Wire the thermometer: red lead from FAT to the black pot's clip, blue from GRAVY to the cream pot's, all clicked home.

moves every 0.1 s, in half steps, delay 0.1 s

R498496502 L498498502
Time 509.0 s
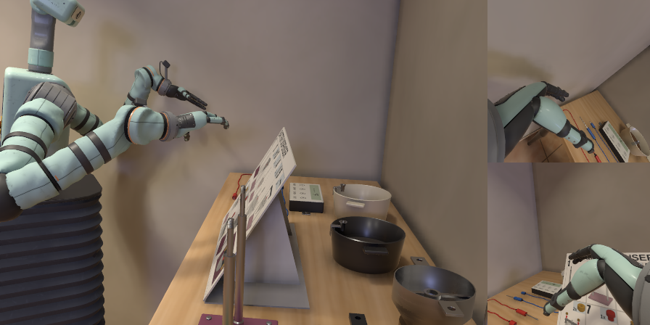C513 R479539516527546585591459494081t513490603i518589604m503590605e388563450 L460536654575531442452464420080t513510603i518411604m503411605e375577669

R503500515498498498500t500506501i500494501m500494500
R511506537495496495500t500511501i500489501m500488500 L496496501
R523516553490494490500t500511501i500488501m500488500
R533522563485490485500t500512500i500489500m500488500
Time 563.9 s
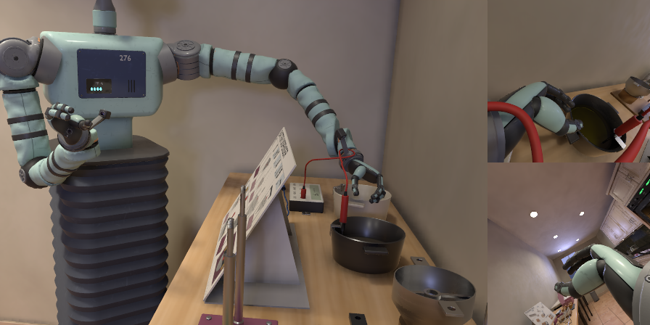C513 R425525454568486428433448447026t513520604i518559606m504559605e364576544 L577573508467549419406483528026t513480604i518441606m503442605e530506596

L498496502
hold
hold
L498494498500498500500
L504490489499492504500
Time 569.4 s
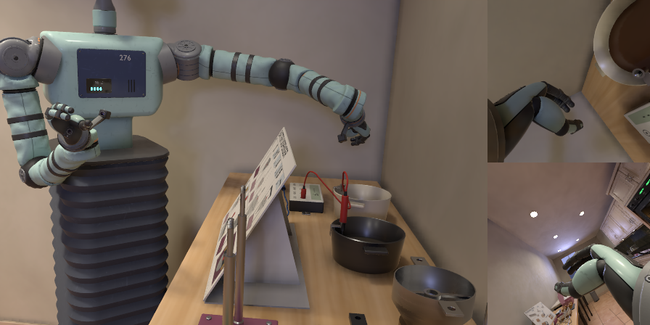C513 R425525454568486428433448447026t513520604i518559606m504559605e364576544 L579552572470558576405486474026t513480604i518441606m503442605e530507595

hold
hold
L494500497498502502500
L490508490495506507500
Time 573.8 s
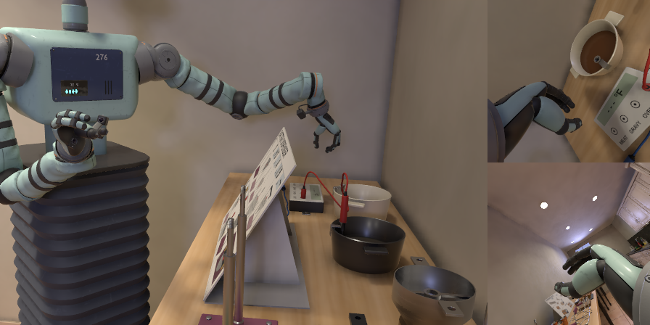C513 R439525433581486443445448435026t513520604i518559606m504559605e361576509 L560561589487591539403480513021t513477604i517443605m504443605e491536630

L442528560479494472500e396544576
L445534557477494471500
L445538555477494471500
L445544555479494472500
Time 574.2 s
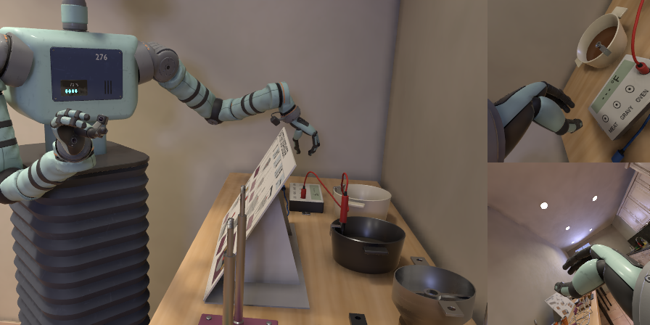C513 R439525433581486443445448435026t513520604i518559606m504559605e361576509 L549569601506597522401504511023t513479604i518443605m504443605e467545645

L447550555479494472500
L452556548481494474500
L462558538484496477500
L475554524490498486500
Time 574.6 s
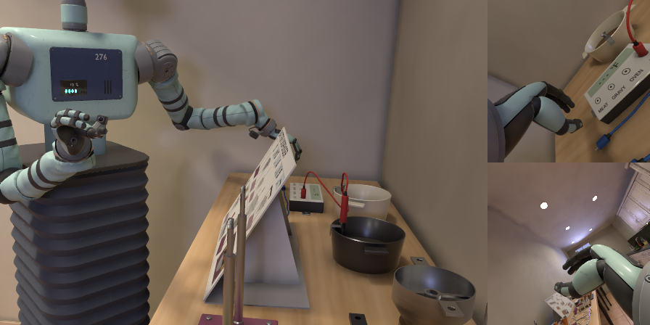C513 R439525434581486443445448435026t513520604i518559606m504559605e361576509 L538582613527596507404527504023t513479604i518443605m504443605e440552648

L485548513497498493500
L493528505
L496506499
hold
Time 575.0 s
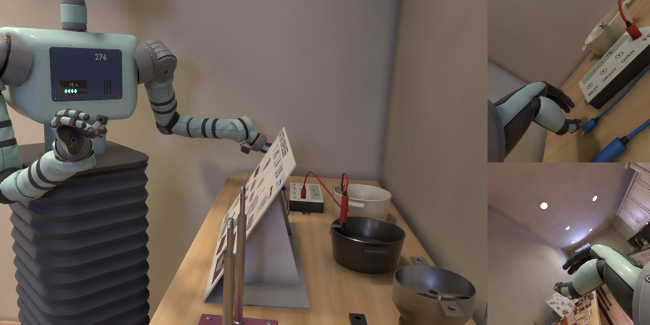C513 R439525433581486443445448435026t513520604i518559606m504559605e361576509 L536589614530595505404529503023t513479604i518443605m504443605e435554646

hold
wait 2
L500498498
L503498496
hold
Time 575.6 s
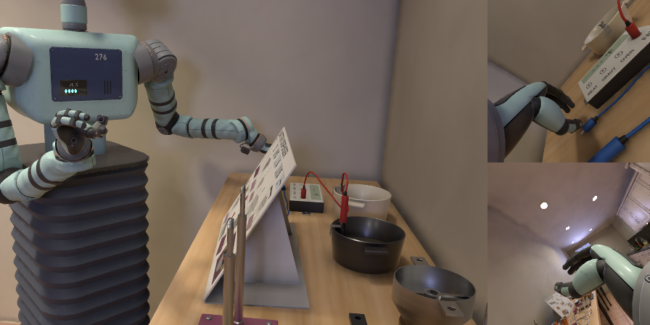C513 R439525433581486443445448435026t513520604i518559606m504559605e361576509 L537589614529595506404529503023t513479604i518443605m504443605e435554646

L500496498
hold
hold
L500508498502500511500
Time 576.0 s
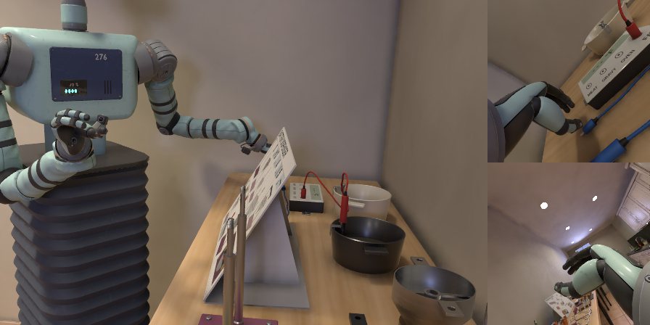C513 R439525433581486443445448435026t513520604i518559606m504559605e361576509 L537589614529595506404529503023t513479604i518443605m504443605e436554646

L504520499504498521500
L506522499505498525500
L504522499507498528500
L502522498506498523500
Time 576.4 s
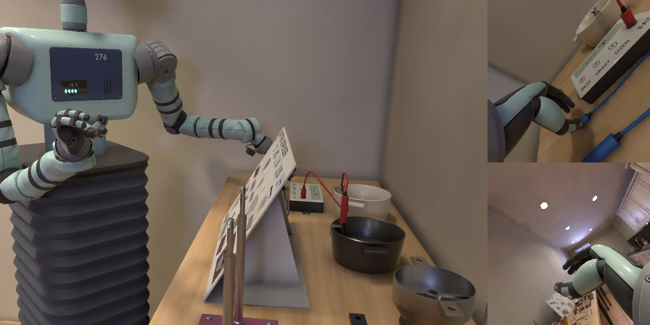C513 R439525433581486443445448435026t513520604i518559606m504559605e361576509 L538595614512599510401511503023t513479604i518443605m504443605e444553646

L500520498505498517500
L498516498502498511500
L498514500
L498510500
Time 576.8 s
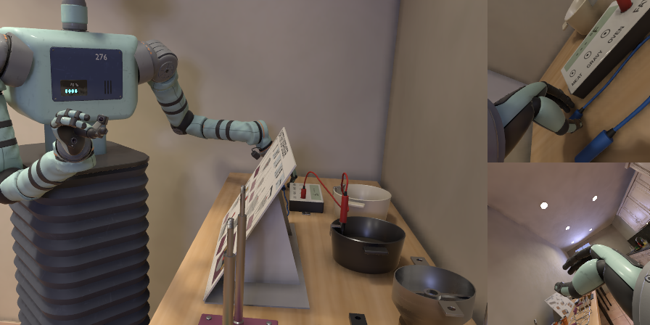C513 R439525433581486443445448435026t513520604i518559606m504559605e361576509 L538599614503599511400503501023t513479604i518443605m504443605e448553645

L498508500
L498504500
L498502500
hold
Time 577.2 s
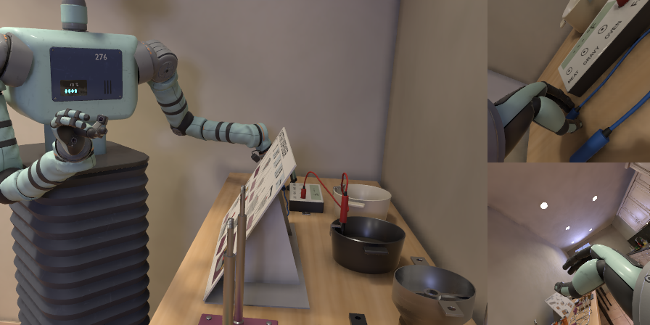C513 R439525433581486443445448435026t513520604i518559606m504559605e361576509 L538601614503599511400503501023t513479604i518443605m504443605e448554644

Lt500495500i500504500m500505500
hold
Lt500495500i500504500m500506500
Lt500494500i500504500m500506500
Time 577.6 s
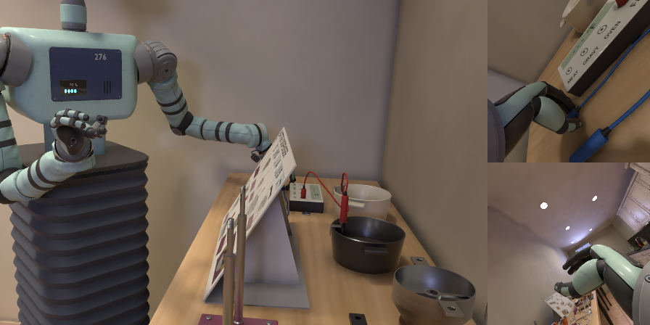C513 R439525433581486443445448435026t513520604i518559606m504559605e361576509 L537601614503599511400502501017t512476605i517446605m504448606e448554644

Li500504500m500506500
Lt501494499i500504500m500506499
Lt501498499i500505500m500500499
Lt501496499i500501500m500502499
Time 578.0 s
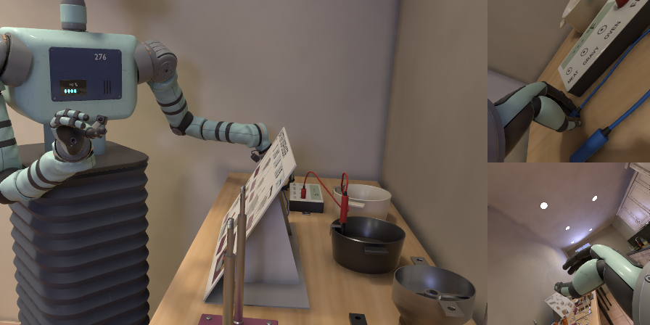C513 R439525433581486443445448435026t513520604i518559606m504559605e361576509 L537601614503599511400502501012t512476605i518450606m503452606e448554645

Lt501491498i500502499m500503499
Lt501486497i500505498m500505499
Lt502483495i500507497m500505498
Lt502485495m500506497
